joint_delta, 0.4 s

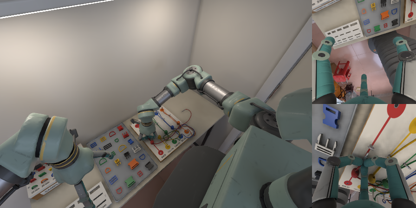R joints 82 33 -111 101 -125 80 -27, 469 -162 785, 0 0 -100, -24 -97 0, 4, tips 0 -12 132, 6 5 132, -8 6 132. L joints 110 42 -93 120 -108 112 -48, 405 172 1070, 0 0 -100, 0 -100 0, 142, tips 0 82 147, 71 -41 147, -71 -41 147. Torso joints 365. Base. Camera 159 149 1537, 43 -54 -73, -78 -62 -1

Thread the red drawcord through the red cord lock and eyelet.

R492498510493495507547496t500503498i497497498m503497498 B500500500
